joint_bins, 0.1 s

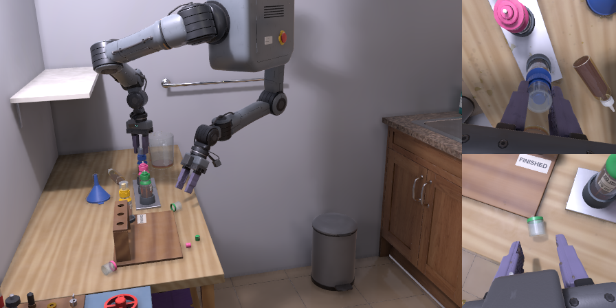R joints 3 10 -76 94 -6 -50 9, 182 182 74, 15 54 -83, 96 -27 0, 46. L joints 74 18 -106 80 -69 -12 78, 467 96 148, -1 4 -100, 96 26 0, 29. Torso joints 656. Base. Camera -843 1400 717, 53 -79 -31, -84 -55 -3

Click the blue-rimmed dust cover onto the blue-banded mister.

128 128 128 128 128 128 128 125 128 128 128 128 128 128 128 0 128 128 128 128
